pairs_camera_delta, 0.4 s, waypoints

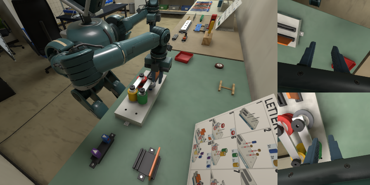R 89 -61 610, 5 72 69, 90 27 -35, 22. L 90 -377 805, 5 71 70, 36 -67 65, 37. Base. Camera 542, -5 -71 -70

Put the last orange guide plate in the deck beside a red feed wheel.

R: position x=-17 y=+118 z=-98 rotation rx=-0.2 ry=-0.1 rz=+0.2 | L: position x=+0 y=+0 z=+0 rotation rx=+0.1 ry=+0.0 rz=+0.0 | base forward=+0 left=+0 turn_left=+0.0
